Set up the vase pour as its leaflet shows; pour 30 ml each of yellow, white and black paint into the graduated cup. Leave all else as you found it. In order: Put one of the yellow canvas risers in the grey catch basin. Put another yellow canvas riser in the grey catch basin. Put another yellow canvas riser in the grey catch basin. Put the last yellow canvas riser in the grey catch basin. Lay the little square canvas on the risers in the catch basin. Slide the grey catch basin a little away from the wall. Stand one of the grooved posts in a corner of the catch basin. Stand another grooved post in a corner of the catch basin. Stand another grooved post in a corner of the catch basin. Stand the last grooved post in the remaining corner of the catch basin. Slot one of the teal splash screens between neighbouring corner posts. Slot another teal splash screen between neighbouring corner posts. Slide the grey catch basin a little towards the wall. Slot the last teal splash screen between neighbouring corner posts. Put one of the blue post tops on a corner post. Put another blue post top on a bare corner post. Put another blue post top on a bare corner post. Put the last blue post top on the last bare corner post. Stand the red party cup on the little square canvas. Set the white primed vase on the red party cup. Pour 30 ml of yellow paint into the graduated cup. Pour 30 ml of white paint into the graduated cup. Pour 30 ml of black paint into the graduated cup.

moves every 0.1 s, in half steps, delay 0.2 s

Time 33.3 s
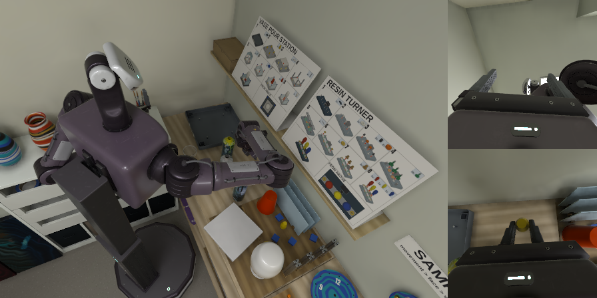C551 R571751448551582526546500411028e561665365 L427662441500400500419500441110e357714384

R497498501 B506505529
B510507543
B513510553
B514511562
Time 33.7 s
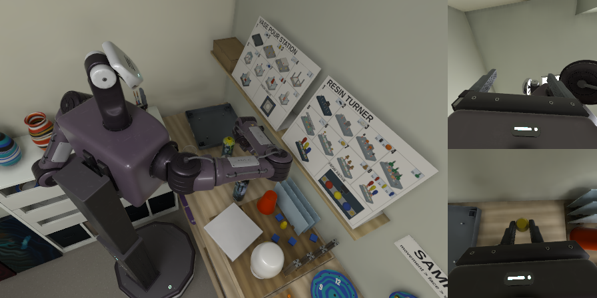C551 R566751458549582529551500414028e561665372 L423662442500400500423500437110e356714383

B515512568
B516513571
B516513569
B514512565
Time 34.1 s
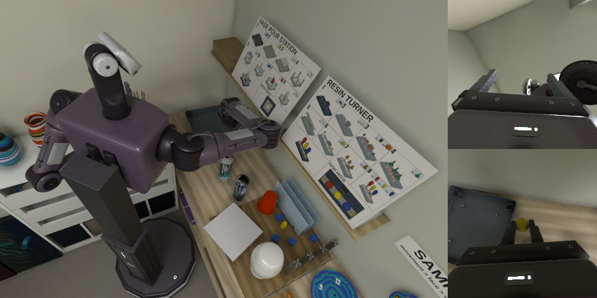C551 R545751492543582538567500426028e557665404 L407662448500400500437500423110e354714376

B512510558
B511508548
B508506535
B505504520
